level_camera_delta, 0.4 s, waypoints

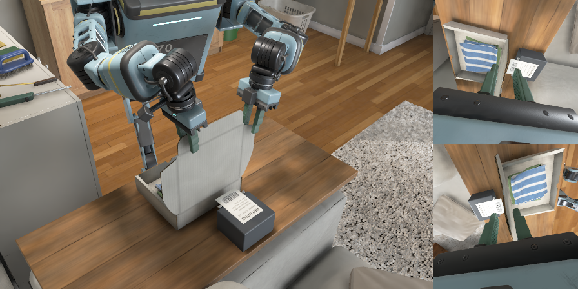R -51 575 737, 12 99 11, -66 0 76, 28. L 109 619 880, -15 98 -14, 65 0 -76, 28. Base. Camera 866, 2 62 79, 100 -3 0

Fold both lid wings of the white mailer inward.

R509500508500500499500 L498507499500500500500 B500500500
